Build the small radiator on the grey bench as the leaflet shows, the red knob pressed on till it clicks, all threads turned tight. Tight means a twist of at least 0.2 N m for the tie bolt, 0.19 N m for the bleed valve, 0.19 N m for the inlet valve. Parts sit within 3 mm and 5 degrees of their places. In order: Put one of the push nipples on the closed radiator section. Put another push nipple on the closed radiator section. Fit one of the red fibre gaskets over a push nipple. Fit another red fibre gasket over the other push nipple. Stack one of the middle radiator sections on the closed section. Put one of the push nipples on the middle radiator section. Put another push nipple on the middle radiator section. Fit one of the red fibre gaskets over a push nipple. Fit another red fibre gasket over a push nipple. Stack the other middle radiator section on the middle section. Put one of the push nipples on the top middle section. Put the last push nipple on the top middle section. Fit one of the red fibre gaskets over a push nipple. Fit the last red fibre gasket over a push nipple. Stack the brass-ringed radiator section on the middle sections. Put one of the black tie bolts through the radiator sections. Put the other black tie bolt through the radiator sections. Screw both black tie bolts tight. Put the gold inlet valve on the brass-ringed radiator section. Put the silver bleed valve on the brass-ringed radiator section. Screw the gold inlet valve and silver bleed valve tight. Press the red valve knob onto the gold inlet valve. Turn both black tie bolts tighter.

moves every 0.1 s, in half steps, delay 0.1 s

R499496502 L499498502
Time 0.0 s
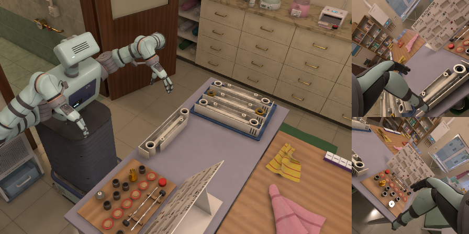C544 R414704436500600500584500446081t513490603i518589604m503590605e340703422 L490711512500600500416500554081t513510603i518411604m503410605e481696593

B504503503
B513509511
R505498504 B524517522
L512504507 B534525531
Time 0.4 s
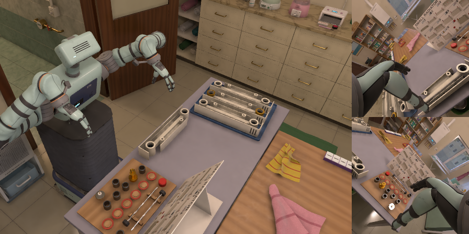C544 R420703437501600500586500448081t513490603i518589604m503590605e346703422 L493710515501600500414500552081t513510603i518411604m503410605e484696595

L514504507 B542530536
B545533539
B543532539
B538529534
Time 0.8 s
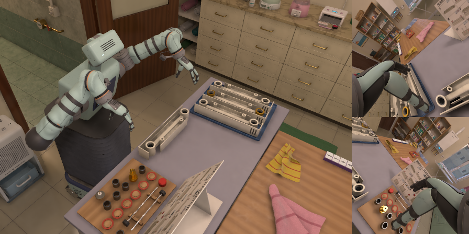C544 R459704447499600500591501458081t513490603i518589604m503590605e382703423 L523712534499600500409499542081t513510603i518411604m503410605e500697610

B531522527
B520514518
B508506508
hold
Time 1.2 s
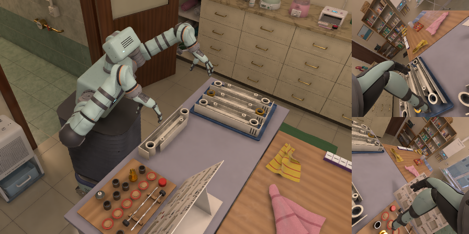C544 R481704457499600500594501465081t513490603i518589604m503590605e409703427 L539711548499600500406499535081t513510603i518411604m503410605e512696623

hold
hold
hold
hold
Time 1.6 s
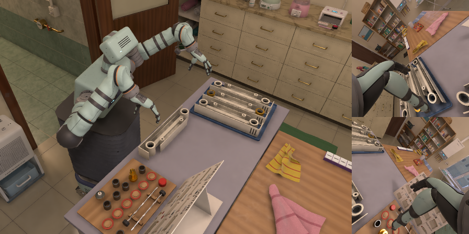C544 R479704456500600500594500465081t513490603i518589604m503590605e410703427 L536710546500600500406500535081t513510603i518411604m503410605e512696624

hold
hold
hold
hold
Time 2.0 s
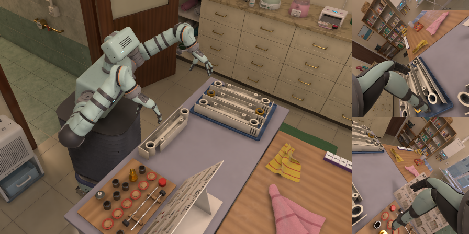C544 R480704456500600500594500465081t513490603i518589604m503590605e410703427 L537711547500600500406500535081t513510603i518411604m503410605e512696624

hold
Ri499500500m500494500
Ri497500500m500472495
Ri496500500m501453477
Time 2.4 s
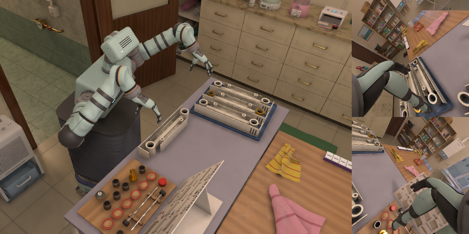C544 R480704456500600500594500465081t513490603i517589604m503586605e410703427 L538711547500600500406500535081t513510603i518411604m503410605e512696624

Ri496500500m502455463
Rm502474466
Rm501491479
Rm500498492
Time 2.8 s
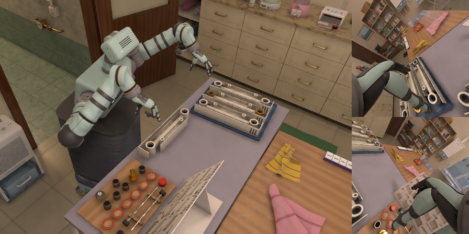C544 R480704456500600500594500465061t513490603i513588604m505538570e410703427 L537711547500600500406500535081t513510603i518411604m503410605e512696624

Rm500499495
hold
Lt500503499i500496498m500498499
Lt500510495i500489494m500493496
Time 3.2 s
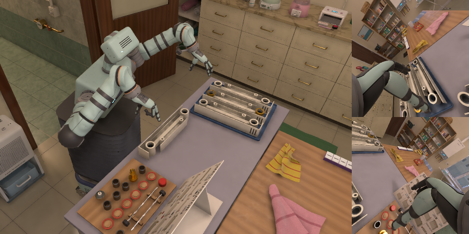C544 R480704456500600500594500465060t513489603i513588604m505536563e410703427 L537711547500600500406500535081t513510603i518411604m503410605e512696624

Lt498515491i500484490m500487492
Lt500517488i500482488m500486491
Lt500512490i500486490m500486490
Lt500507493i500490492m500490492
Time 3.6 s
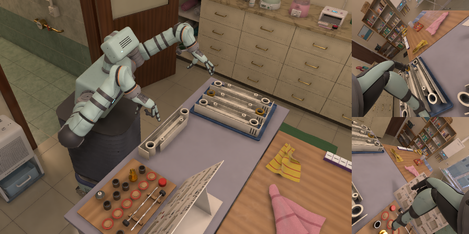C544 R480704456500600500594500465060t513489603i513588604m505536563e410703427 L537711547500600500406500535081t512526594i518397597m503397597e512696624

Li500494494
Lt500502499i500495495
Lt501501499i500496495
Li500496496
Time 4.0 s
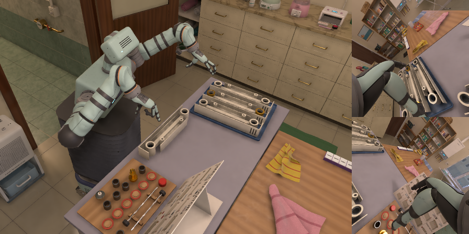C544 R480704456500600500594500465060t513489603i513588604m505536563e410703427 L537711547500600500406500535081t512531590i517392593m503390591e512696624

Li501497495
Li501497496
hold
R497500497500502500500t500502501i500497501 L502500505500498500500t500498503i500510507m500503503
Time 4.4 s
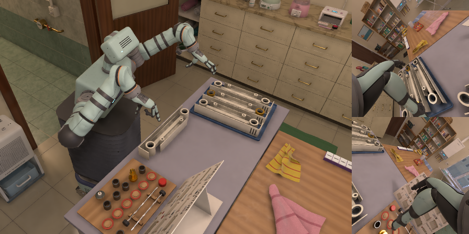C544 R480704456500600500594500465060t513489603i513588604m505536563e410703427 L537711547500600500406500535081t513531589i518389590m503389591e512696624

R489522466500510500500t500508501i500492499 L524516517496486501500t500492507i500516511m500508507
R481546436500518500500t500511498i500488494 L549532530492472499500t500489509i500516511m500512509
R479556424500522500500t500512494i500488489 L557540536490466498500t500490508i500515509m500512509
R477558422498522499500i500490487 L559540536490464498500t500493505i500513507m500513508
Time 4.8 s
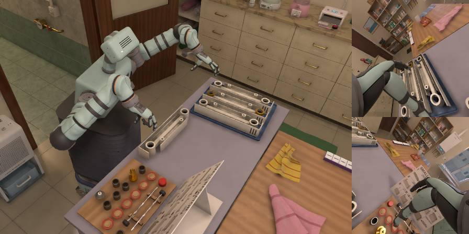C544 R477711446500600501590501456047t512496603i513576602m505536563e402706426 L545716551500600496402501521081t513523596i518403600m503398598e512699626

R477558422498522499500i500497494 L558540538490464498500t500496502i500514504m500512506
R479556422500524500500t497498492i500497496 L557540538490466498500t500495502i500512502m500513504
R479556422500524500500i500498498 L558542538492466499500t500494503i500506500m500512501
R479556422498522499500t499499487 L559542536492466499500t500492504i500503500m500506500
